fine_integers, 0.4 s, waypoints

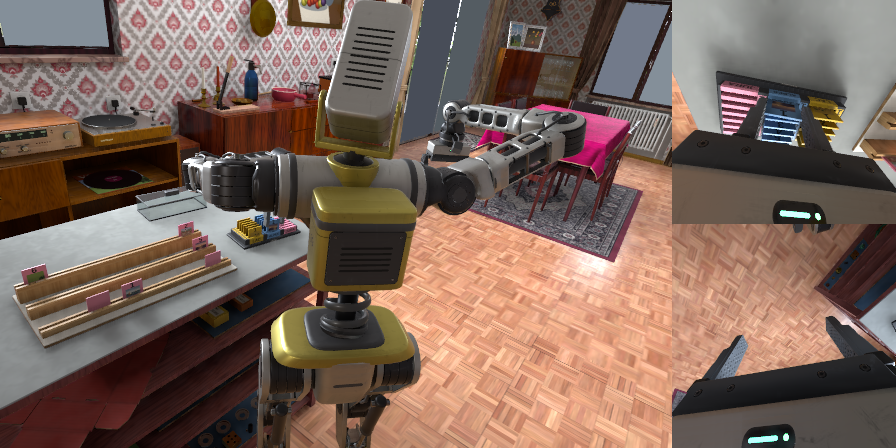R 350 -356 270, 0 0 -100, 0 100 0, 110. L 504 111 62, -4 8 -100, -51 85 9, 47. Base. Camera -728 207 684, 87 -21 -44, -19 -98 10
34967,-35599,27034,-17,-31415,2,11000,50407,11131,6208,8328,-30103,-1319,4736,0,0,0

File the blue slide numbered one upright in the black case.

34977,-35604,27030,-18,-31413,2,11000,50219,11363,5318,8362,-30324,-129,4254,0,-4,0
